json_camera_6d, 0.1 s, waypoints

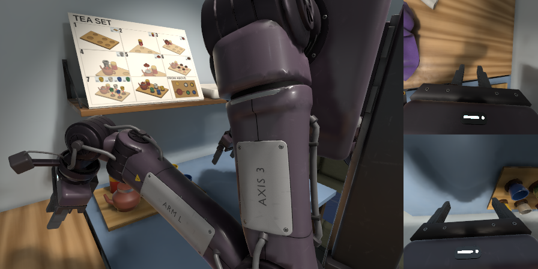R 93 97 924, -32 75 57, -74 17 -65, 100. L -304 165 455, -55 77 33, -48 -61 63, 30. Base. Camera 502, 5 -95 -31
{"right": {"position": [0.093, 0.097, 0.924], "rotation": [0.584, 0.636, -0.504, -0.744, 0.172, -0.646], "gripper": 0.100}, "left": {"position": [-0.304, 0.165, 0.455], "rotation": [-0.684, -0.187, -0.706, -0.482, -0.610, 0.629], "gripper": 0.030}, "base": [0.000, 0.000, 0.000]}

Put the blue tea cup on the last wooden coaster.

{"right": {"position": [0.103, 0.095, 0.932], "rotation": [0.567, 0.641, -0.518, -0.763, 0.170, -0.624], "gripper": 0.100}, "left": {"position": [-0.304, 0.165, 0.455], "rotation": [-0.681, -0.181, -0.710, -0.488, -0.610, 0.624], "gripper": 0.030}, "base": [0.000, 0.000, 0.000]}
